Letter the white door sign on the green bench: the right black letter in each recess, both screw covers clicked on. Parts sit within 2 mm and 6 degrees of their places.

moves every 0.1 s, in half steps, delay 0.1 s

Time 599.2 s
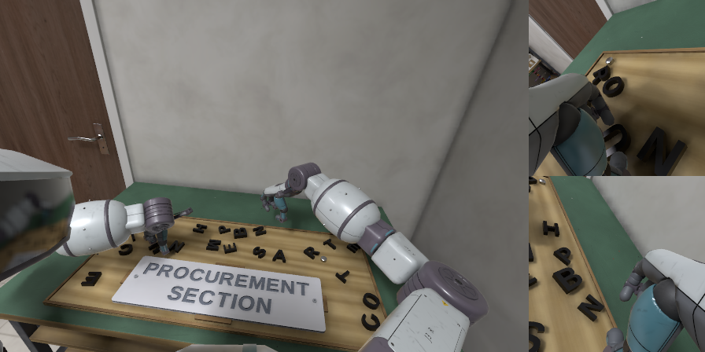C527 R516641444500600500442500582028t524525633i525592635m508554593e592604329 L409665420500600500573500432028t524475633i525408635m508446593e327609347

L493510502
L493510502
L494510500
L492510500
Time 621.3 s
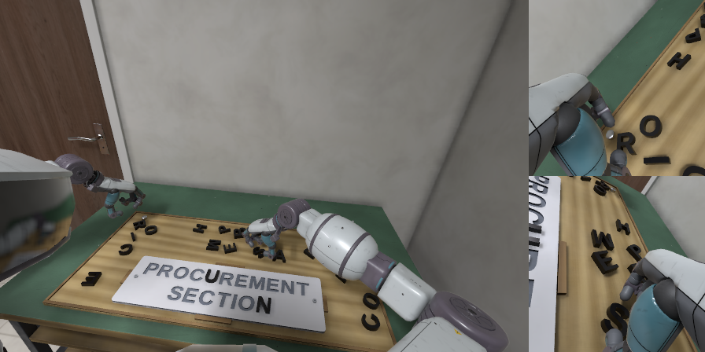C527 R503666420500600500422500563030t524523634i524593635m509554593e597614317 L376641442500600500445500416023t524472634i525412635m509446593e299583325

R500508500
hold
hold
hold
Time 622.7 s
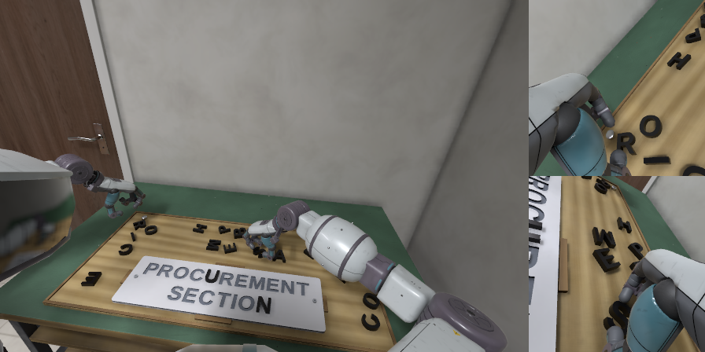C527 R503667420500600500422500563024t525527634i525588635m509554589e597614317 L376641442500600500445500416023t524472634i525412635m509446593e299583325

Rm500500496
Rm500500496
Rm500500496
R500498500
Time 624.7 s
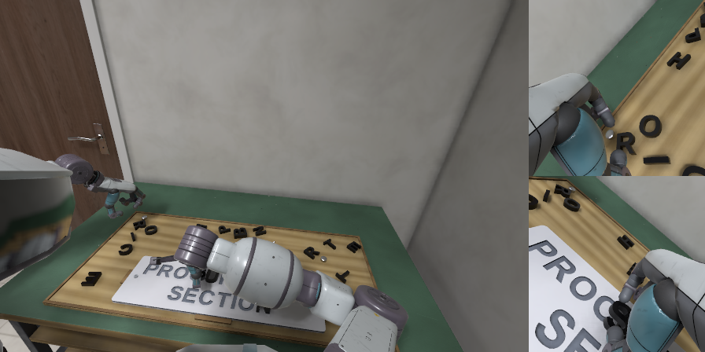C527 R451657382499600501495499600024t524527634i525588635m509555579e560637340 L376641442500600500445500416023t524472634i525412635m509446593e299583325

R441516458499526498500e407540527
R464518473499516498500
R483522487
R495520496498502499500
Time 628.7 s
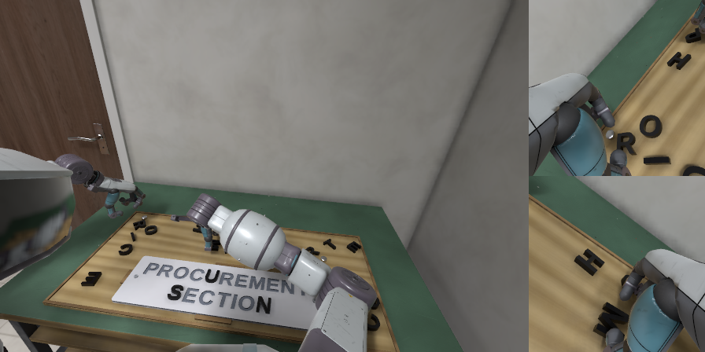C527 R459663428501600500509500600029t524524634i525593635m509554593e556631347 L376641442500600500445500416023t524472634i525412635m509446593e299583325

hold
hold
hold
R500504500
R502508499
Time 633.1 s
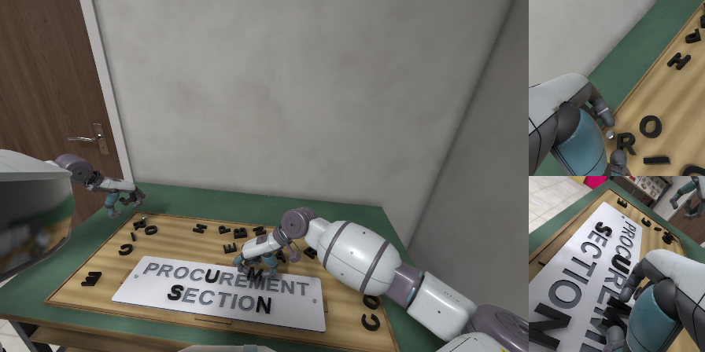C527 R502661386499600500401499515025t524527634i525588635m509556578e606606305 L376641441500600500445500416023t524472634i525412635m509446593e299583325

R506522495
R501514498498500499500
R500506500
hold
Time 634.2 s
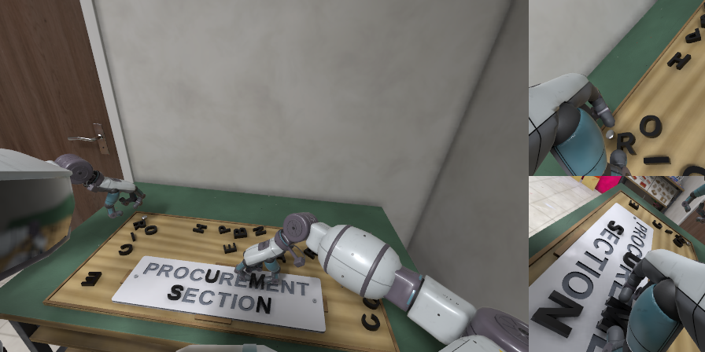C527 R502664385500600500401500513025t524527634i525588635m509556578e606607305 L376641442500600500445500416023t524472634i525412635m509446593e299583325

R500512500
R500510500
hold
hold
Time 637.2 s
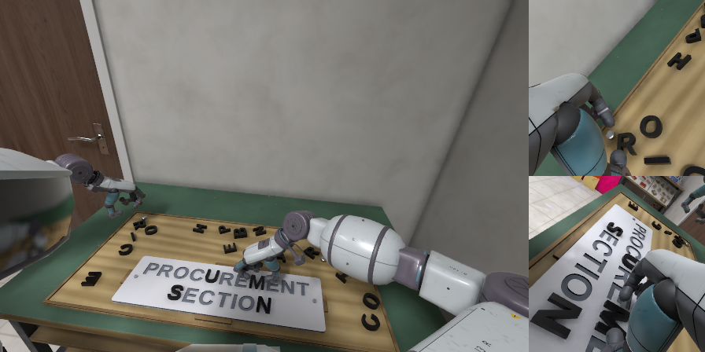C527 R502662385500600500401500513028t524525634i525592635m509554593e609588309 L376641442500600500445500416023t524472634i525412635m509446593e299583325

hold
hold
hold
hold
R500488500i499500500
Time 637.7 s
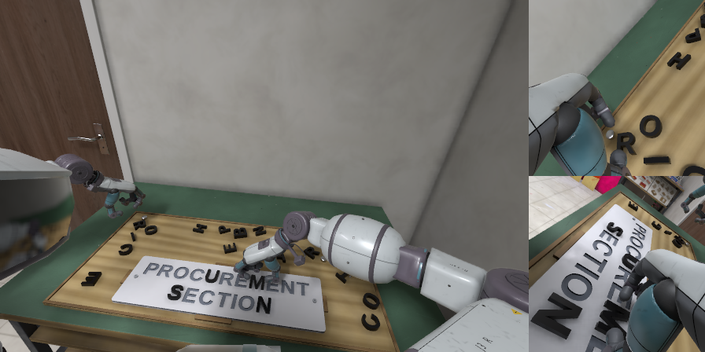C527 R502662385500600500401500513028t524525634i525592635m509554593e609587309 L376641442500600500445500416023t524472634i525412635m509446593e299583325

R497478503500498500500
R489478516500494500500
R476490533500488500500
R454494564500480500500
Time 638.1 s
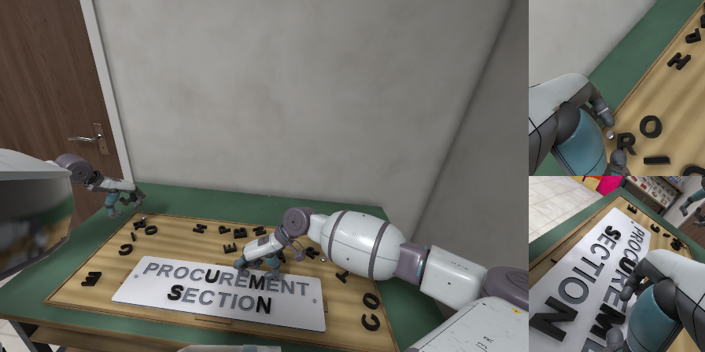C527 R502659386500600500401500511028t524525634i524592635m509554593e608586311 L376641441500600500445500416023t524472634i525412635m509446593e299583325

R436494590500472500500
R425494605501466498500e407514625
R423500607501464498500e395512624
R427506600501466498500e393514608
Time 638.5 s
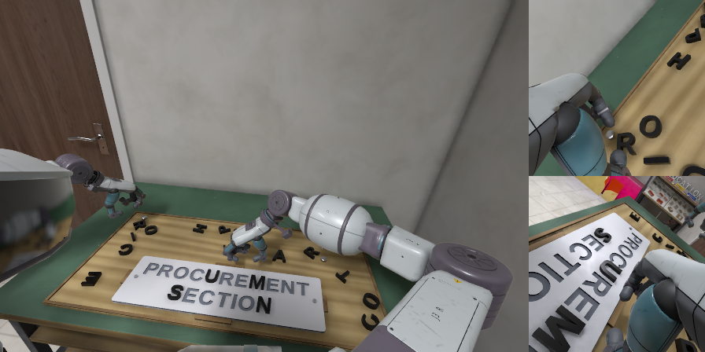C527 R490658403500600500400500492028t524525634i524592635m509554593e594590331 L376641442500600500445500416023t524472634i525412635m509446593e299583325

R435516585500472500500e399518589
R454518564502480501500
R472522540502488499500
R489524518502494499500
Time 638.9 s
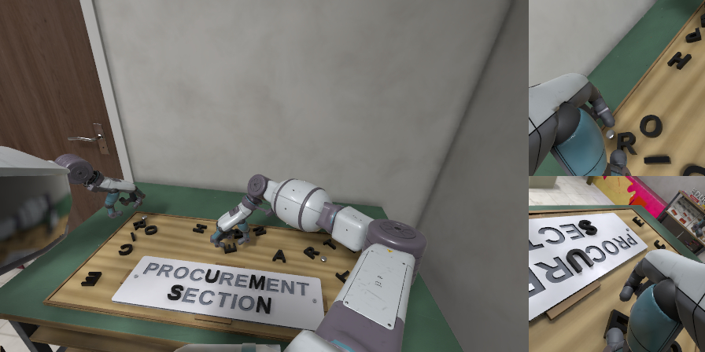C527 R476660421499600499404499471028t524525634i524592635m509554593e573593350 L375641442500600500445500416023t524472634i525412635m509446593e299583325

R496520505
R502512499
hold
hold
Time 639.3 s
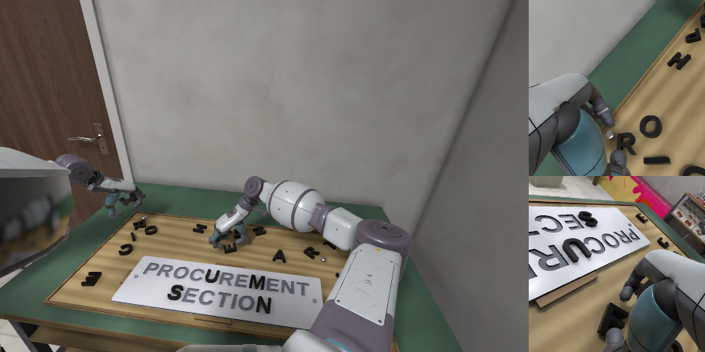C527 R475664423500600500405500468028t524525634i524592635m509554593e570596352 L376641442500600500445500416023t524472634i525412635m509446593e299583325

hold
R502504501
R502506501
R502510501
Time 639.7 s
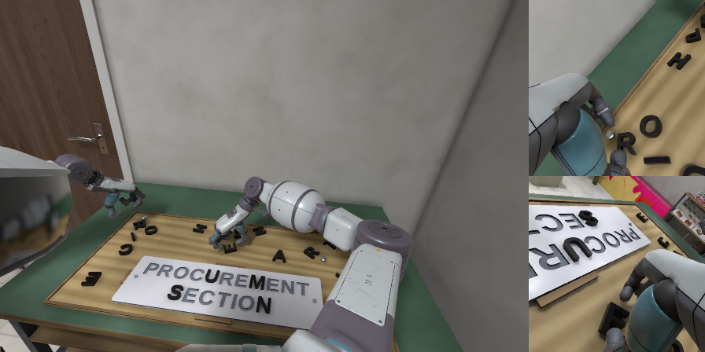C527 R475665423500600500405500468028t524525634i524592635m509554593e570596352 L376641442500600500445500416023t524472634i525412635m509446593e299583325

R500510500
R500510500
R500508500
hold
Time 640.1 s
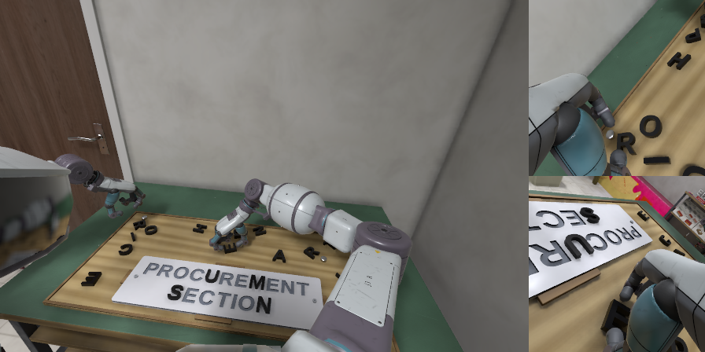C527 R475667423500600500405500468028t524525634i524592635m509554593e570597352 L376641442500600500445500416023t524472634i525412635m509446593e299583325

hold
hold
Rt500504500i500496500
Rt500506500i501495500
Ri501495500
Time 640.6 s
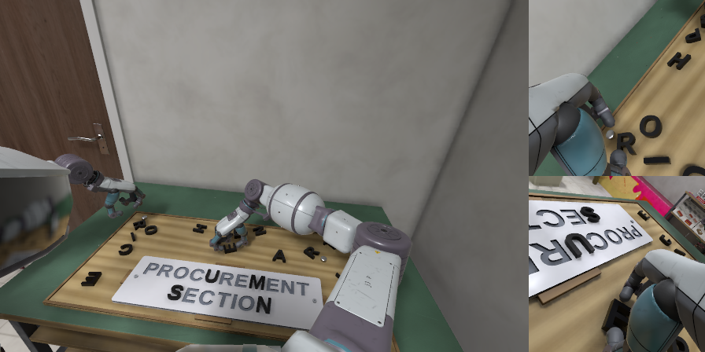C527 R475667423500600500405500468023t524528634i525588635m509554593e570597352 L376641442500600500445500416023t524472634i525412635m509446593e299583325

Rt500501500i500498500
Rt500500499i500497499m500500499
Rt501502498i501495498m500500497
Rt501505498i501494498m500499496
Ri501495498m500500496
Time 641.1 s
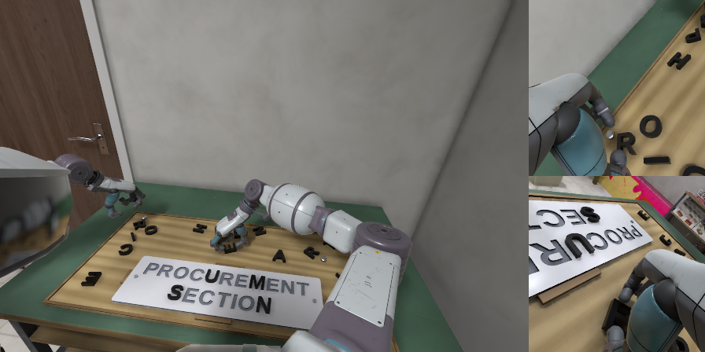C527 R475667423500600500405500468023t525527634i525588635m509554590e570597352 L376641442500600500445500416023t524472634i525412635m509446593e299583325

Rt500506498i501494498m500500496
Rm500500496
Rm500500496
hold
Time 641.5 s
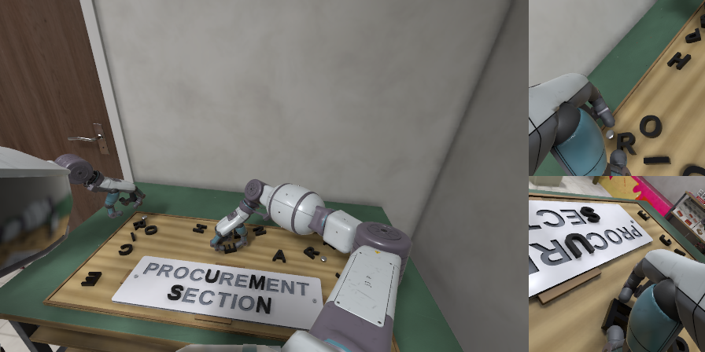C527 R475667423500600500405500468023t525528633i525588635m509554585e570597352 L376641442500600500445500416023t524472634i525412635m509446593e299583325

Rm500500496
R500494500
R500480500m500500496
R501470496500506500500
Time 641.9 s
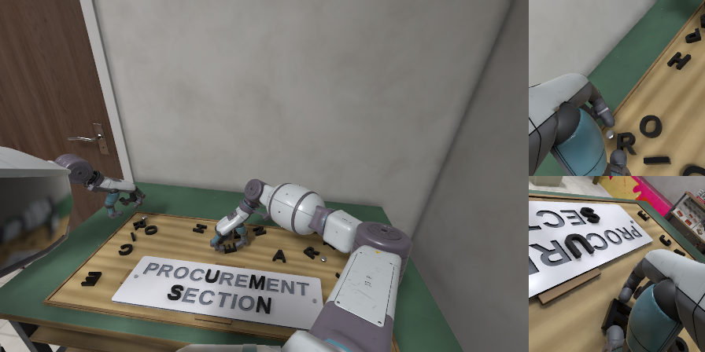C527 R475665423500600500405500468023t525528633i525588635m509554581e570596352 L376641442500600500445500416023t524472634i525412635m509446593e299583325

R503466490500516500500m500501498e527476487
R509470478500532500500e548474470
R512476466500552500500e569474449
R517484457500566500500e577474437
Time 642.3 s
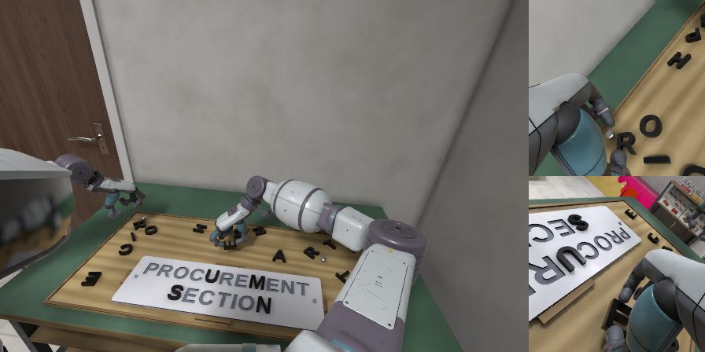C527 R476659419501600500400501491024t525528633i525588635m509555579e579591346 L375641442500600500445500416023t524472634i525412635m509446593e299583325

R520490454499570502500e573472434
R518496453499570502500e567472436
R515498456501566502500e554474443
R512500458501562502500e544496448
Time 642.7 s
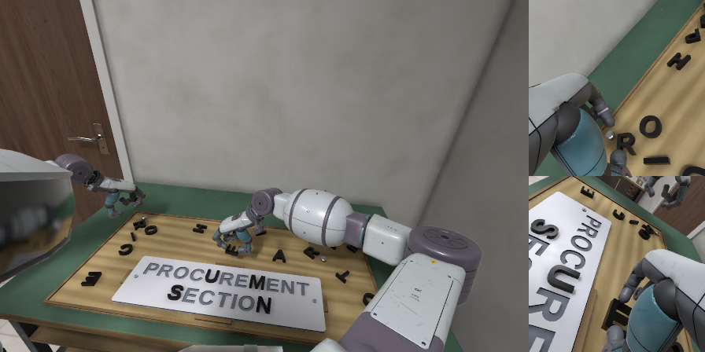C527 R480658410501600500408501540024t525528633i525588635m509555579e593585334 L376641441500600500445500416023t524472634i525412635m509446593e299583325

R514498460500562500500e538526449
R516502459500564500500e529554450
R516498459500568500500e522558454
R517504455500572500500e514546467
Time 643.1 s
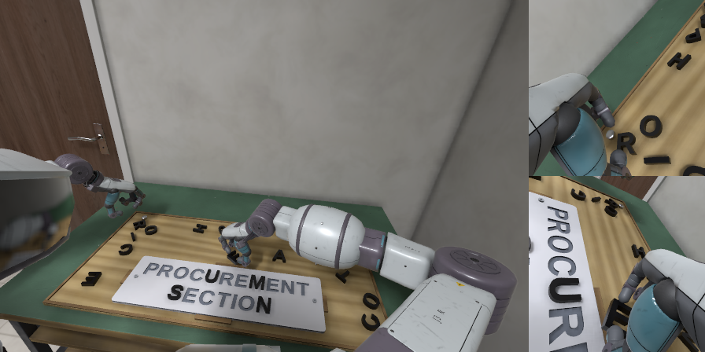C527 R483658401500600499436501577024t525528633i525588635m509555579e599594323 L376641442500600500445500416023t524472634i525412635m509446593e299583325

R517504455500574500500
R517504455500574500500
R517504457501572498500
R516506459501566498500
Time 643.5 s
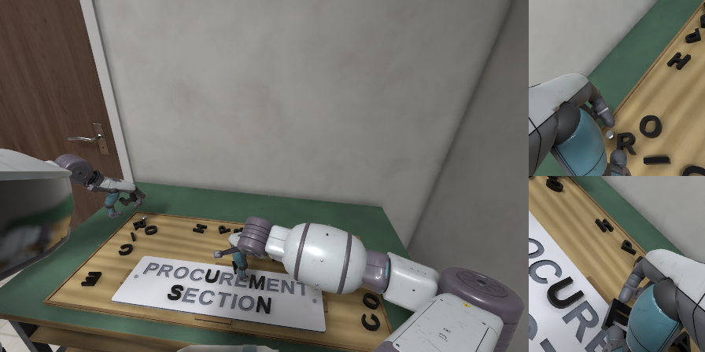C527 R487658392499600500484500599024t525528633i525588635m509555579e599600321 L376641442500600500445500416023t524472634i525412635m509446593e299583325

R511512468499550498500e482520520
R508518479499534498500
R505522491499518496500
R501524496
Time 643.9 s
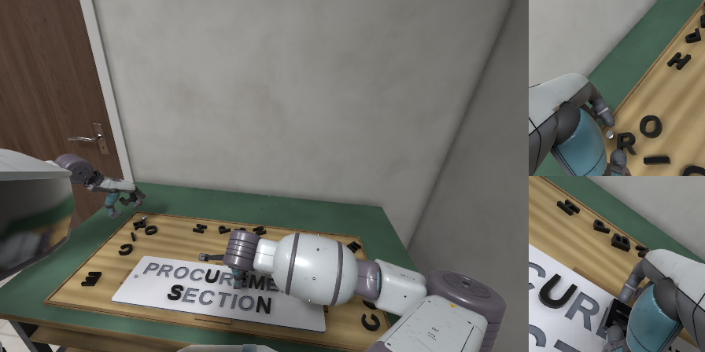C527 R489661387499600501511499599024t525528633i525588635m509555579e597603322 L376641442500600500445500416023t524472634i525412635m509446593e299583325

R500516500
R500508500498500499500
hold
hold
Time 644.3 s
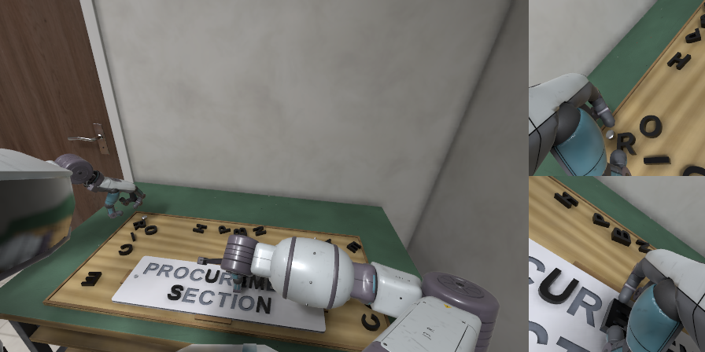C527 R489663387500600500512500599024t525528633i525588635m509555579e596605323 L376641442500600500445500416023t524472634i525412635m509446593e299583325

R502500501
hold
R502504501
R502508499
R502512499
R500514500
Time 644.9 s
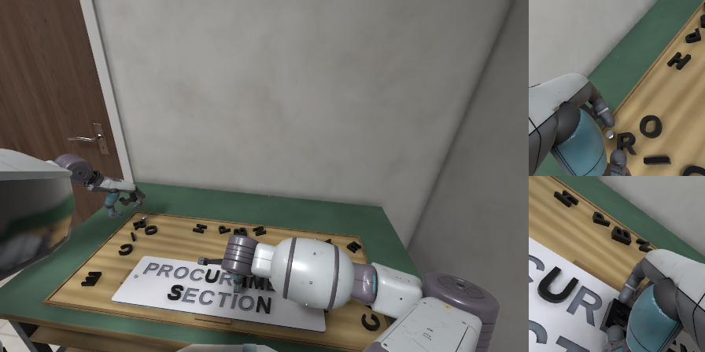C527 R489664387500600500512500599024t525528633i525588635m509555579e596606322 L376641442500600500445500416023t524472634i525412635m509446593e299583325

hold
R500506500
R500504500
hold
Rt500504499i501495499m500501500
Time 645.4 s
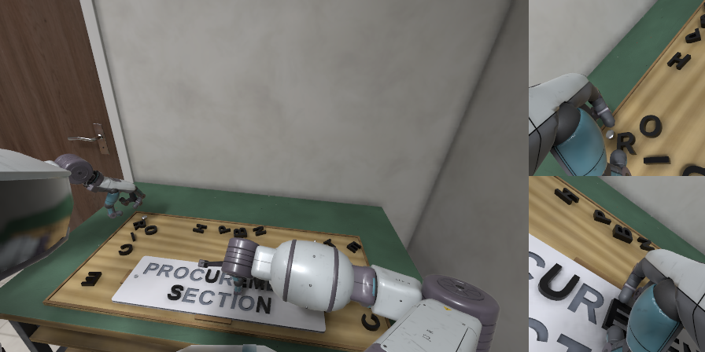C527 R489666387500600500512500599024t525527634i525588635m509556579e596606322 L376641442500600500445500416023t524472634i525412635m509446593e299583325

R500502500t500501500i500498500m500501500
R500500500t500499500i500501500m500499500
Rm500499500
R500496500t500498500i500502500
R500486500
R499476502i499502500m500499506
R502470515500496500500m500500507
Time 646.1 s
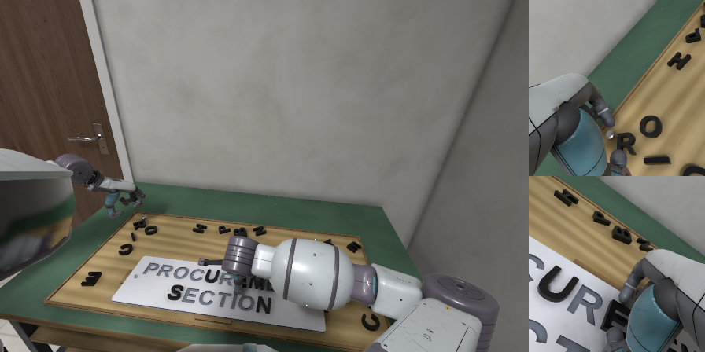C527 R489663387500600500512500599026t524526634i525590635m509554580e596605323 L376641442500600500445500416023t524472634i525412635m509446593e299583325

R506470535500490500500m500500507e505474504
R514474567500484500500m500500508e505470504
R519482593500478500500e502474507
R522488609500474500500m500500505e500480508
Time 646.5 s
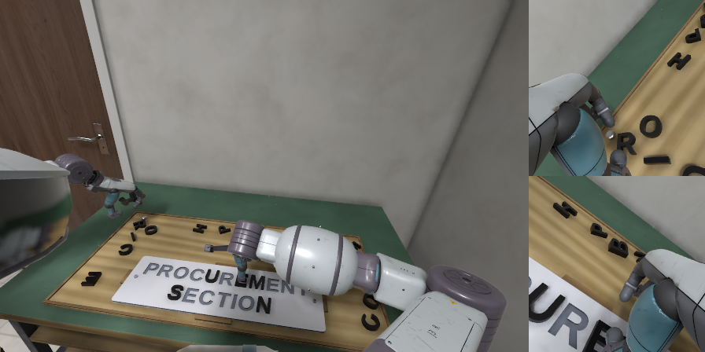C527 R492658400500600500501500600027t524525634i525591635m509554591e597600324 L376641441500600500445500416023t524472634i525412635m509446593e299583325

R523492613500472500500e496484513
R525494616501472502500e491486518
R523500613501472502500e485492523
R525502614502474501500e480496527
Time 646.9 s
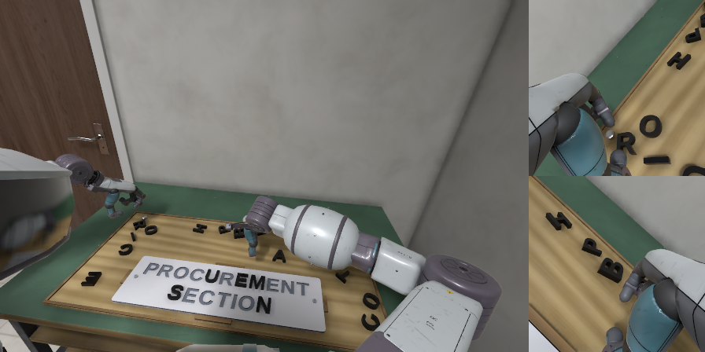C527 R496657420500600499483501599027t524525634i525591635m509554593e596598327 L376641442500600500445500416023t524472634i525412635m509446593e299583325

R523506613502474501500e473498534
R521514606502474501500e471502535
R520518595504478501500e470504533
R515522569504484501500
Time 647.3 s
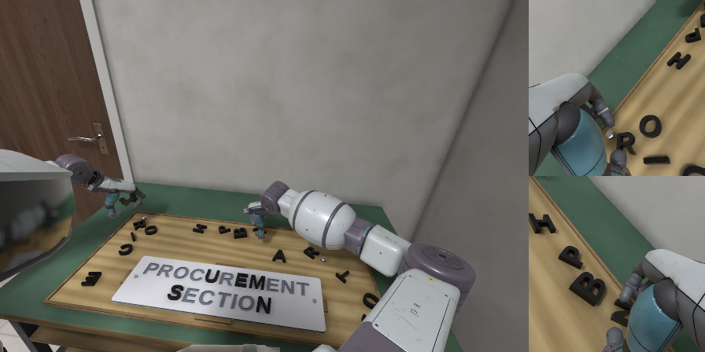C527 R501659445501600499463501593027t524525634i525591635m509554593e588597336 L376641442500600500445500416023t524472634i525412635m509446593e299583325

R510524543502490501500
R505526518
R500520506502498501500
R500512500
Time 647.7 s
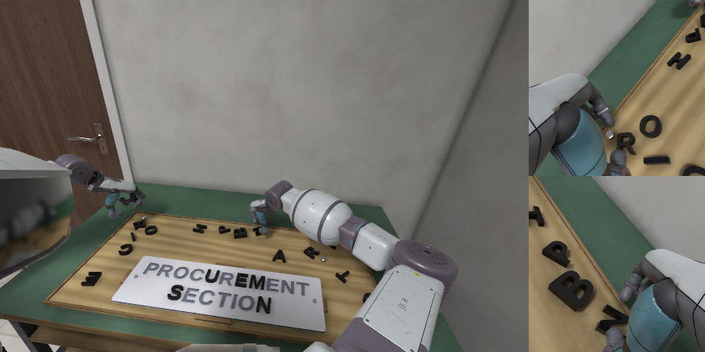C527 R502664451500600500459500591027t524525634i525591635m509554593e585599338 L376641442500600500445500416023t524472634i525412635m509446593e299583325

R500506500
hold
hold
R504504499
R506508500
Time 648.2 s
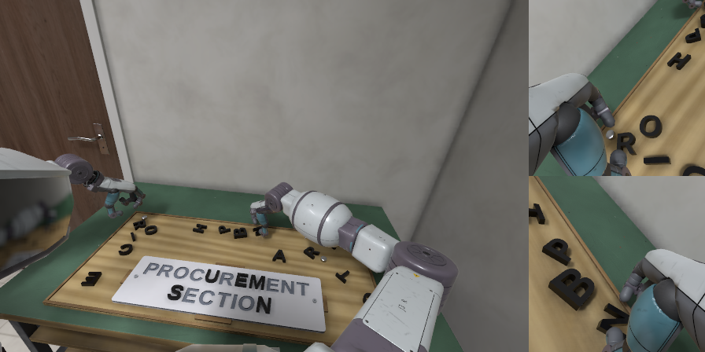C527 R502665451500600500459500591027t524525634i525591635m509554593e585599338 L376641442500600500445500416023t524472634i525412635m509446593e299583325

R504510499
R502510501
R500510500
R500508500
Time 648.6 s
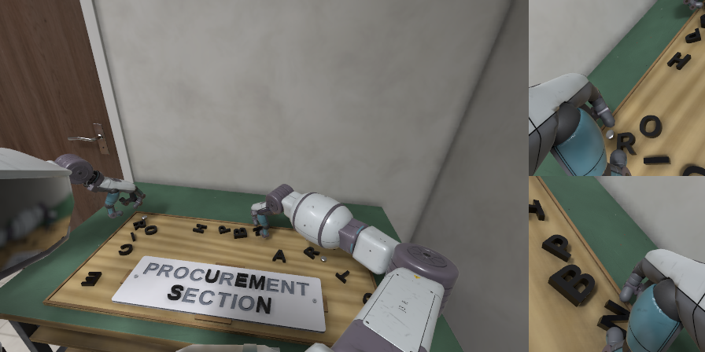C527 R503666451500600500459500591027t524525634i525591635m509554593e586600338 L376641442500600500445500416023t524472634i525412635m509446593e299583325

hold
R500502500
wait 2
Rt499502500i500498500
Rt500506500i501495500
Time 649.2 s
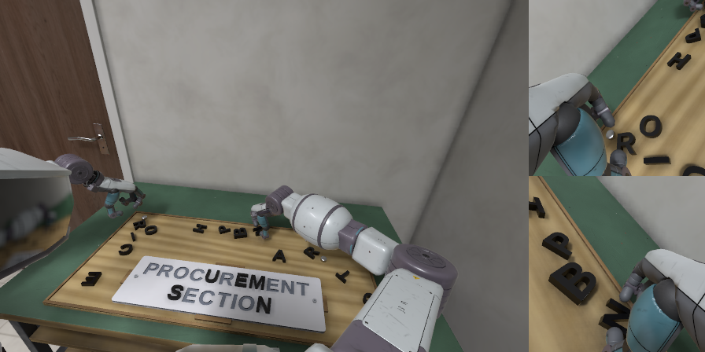C527 R503667451500600500459500591027t524525634i525591635m509554593e585601338 L376641442500600500445500416023t524472634i525412635m509446593e299583325

Ri501495500
Ri501495500
Ri501495500
Rt500497499i500499499
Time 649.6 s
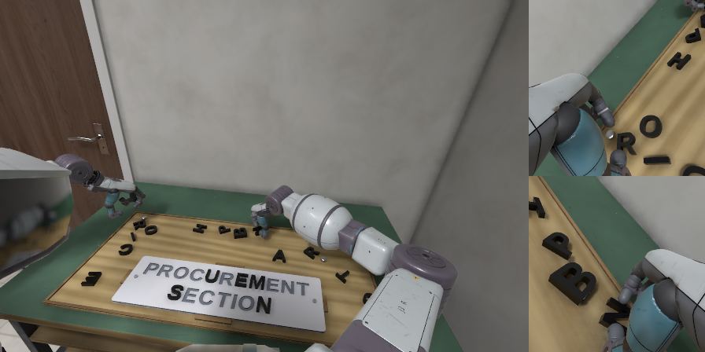C527 R503667451500600500459500591019t524530634i526585636m509554593e585601338 L376641442500600500445500416023t524472634i525412635m509446593e299583325

Rt500500499i500498499m500500499
Rt500502499m500500496
Rt500504499i500496499
Rt500504499i500495499m500500496
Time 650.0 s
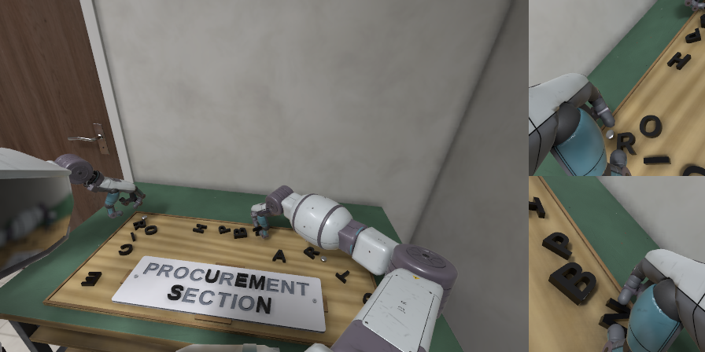C527 R503667451500600500459500591019t524530633i526584635m509554590e585601338 L376641442500600500445500416023t524472634i525412635m509446593e299583325

Rt500505498i501494498m500500496
Ri501493498m500500496
Rm500500496
R500498500m500500496
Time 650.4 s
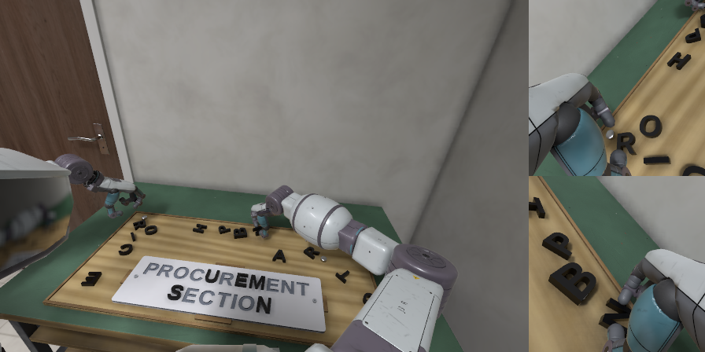C527 R503667451500600500459500591019t524530633i525584635m509554585e585601338 L376641442500600500445500416023t524472634i525412635m509446593e299583325

R500488500
R501476498500498500500m500500496
R505466483500492500500
R511464462500484500500
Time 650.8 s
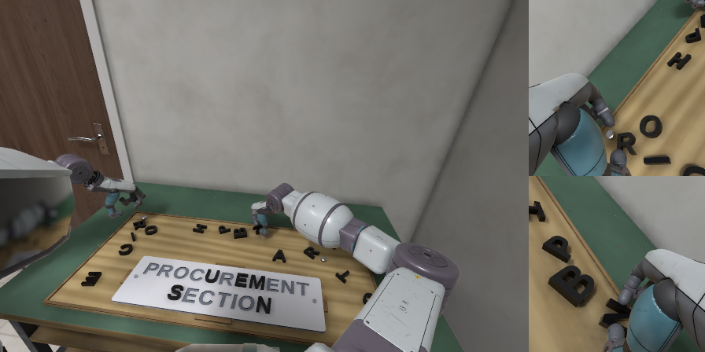C527 R503663449500600500456500590019t524531634i525584635m509554580e587599337 L376641442500600500445500416023t524472634i525412635m509446593e299583325

R525466430500470500500m500502499e549474452
R537470402500458500500e564472431
R544478386498452501500e568476418
R544488379498450501500e562482416
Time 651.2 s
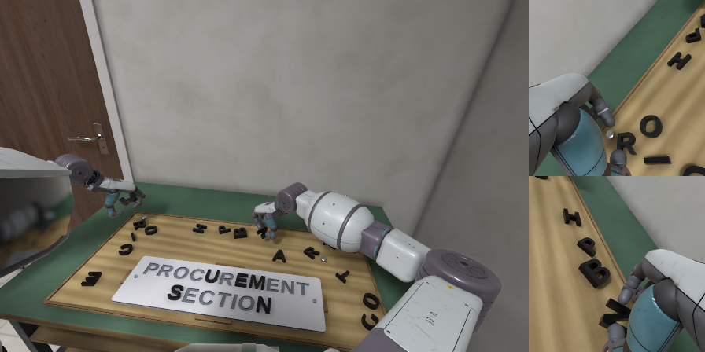C527 R510657431501600501434500575019t524531634i525584636m509556579e599594324 L376641442500600500445500416023t524472634i525412635m509446593e299583325

R542496379498448501500e556482414
R542502379498448501500
R542504379496448501500
R542512379496448501500
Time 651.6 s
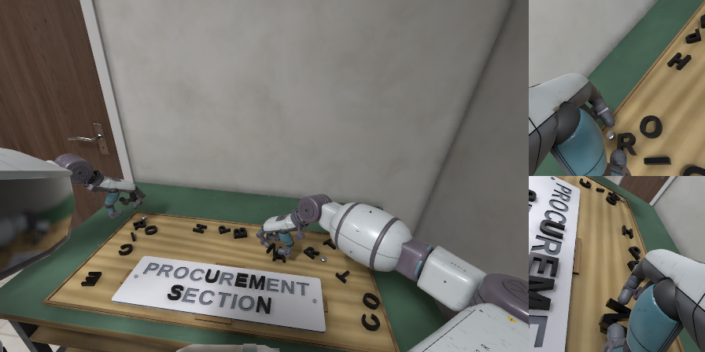C527 R519657406501600501411500546019t524531634i525584636m509556579e610591306 L376641442500600500445500416023t524472634i525412635m509446593e299583325

R539510388496452501500
R535512400496458501500
R526516426496468499500
R516522453498478499500
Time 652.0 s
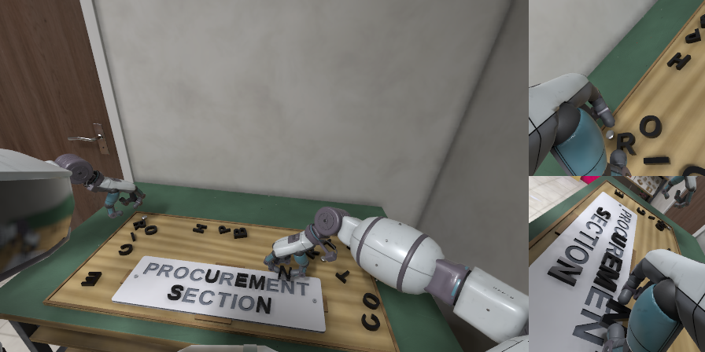C527 R526659385500600501402500518019t524531634i525584636m509556579e615588293 L376641441500600500445500416023t524472634i525412635m509446593e299583325

R508524479
R504524495
R500514500
R500504500498500499500
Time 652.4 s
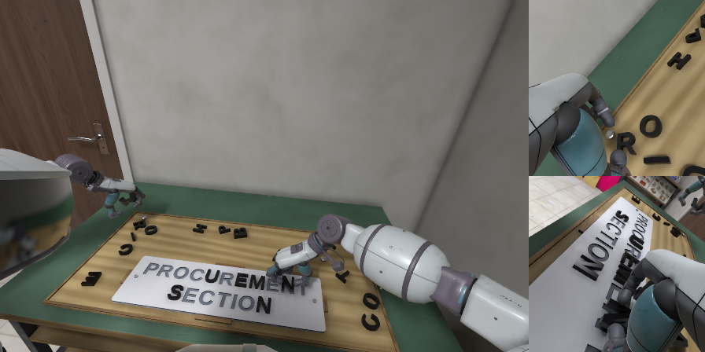C527 R527663382500600500401500513019t524531634i525584636m509556579e615589292 L376641442500600500445500416023t524472634i525412635m509446593e299583325

hold
hold
R501500498
R502502499
R502506499e499496502
